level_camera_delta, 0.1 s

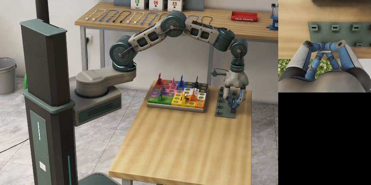R 425 890 1758, 1 100 0, 85 -1 53, 9, tips 0 -14 158, 15 0 157, 0 15 157, -13 0 158. Base. Camera 1740, 0 43 90, 100 -1 0

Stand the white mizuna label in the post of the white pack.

R500498500500500500498t500500499i497500500m500497500r502500498 B500500500
